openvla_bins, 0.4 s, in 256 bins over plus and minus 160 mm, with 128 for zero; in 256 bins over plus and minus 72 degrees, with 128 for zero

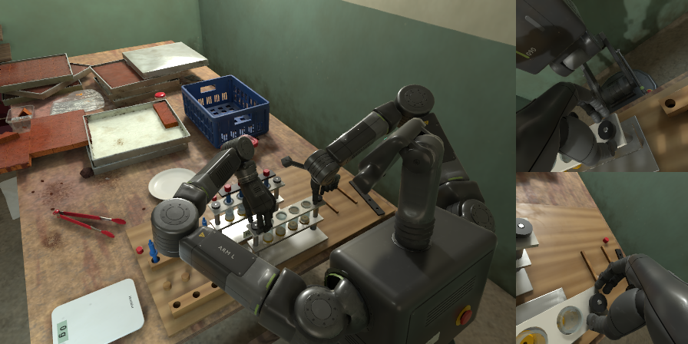R 191 76 1059, -1 78 62, 39 -57 72, 37, tips 15 20 125, 23 71 125, 6 72 125, -10 40 66, -22 39 59. L -6 152 961, 0 78 62, -60 -50 63, 33, tips 15 -22 125, 24 -71 125, 6 -70 125, -10 -40 66, -21 -39 60. Base. Camera 886, 1 -78 -62

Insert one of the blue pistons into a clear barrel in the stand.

134 97 113 130 120 120 94 128 130 128 128 128 128 128 128 128 128 128 128 128 128 128 110 108 109 128 119 120 56 128 121 126 128 132 127 128 131 127 128 128 128 128 128 128 128 128 128
